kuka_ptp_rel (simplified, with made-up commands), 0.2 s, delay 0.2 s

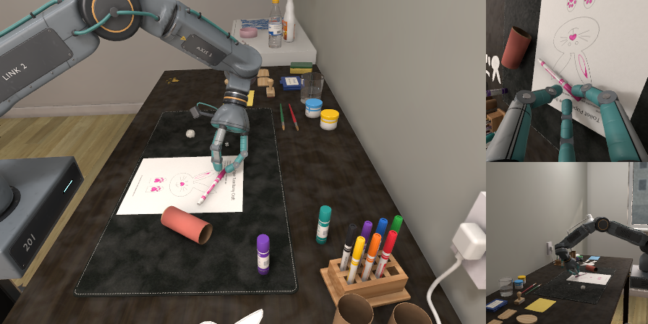R joints -27 60 67 -54 102 -60, 556 152 35, -25 -56 -79, 34 72 -61, 18, tips 0 -17 147, 15 9 146, -14 8 146. Torso joints 419. Camera 616 -456 480, -1 81 -58, 100 -2 -5

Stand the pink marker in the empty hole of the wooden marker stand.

PTP_REL {A1 0.12, A2 0.19, A3 0.18, A4 0.74, A5 -0.95, A6 0.32}
GRIP(18.1)
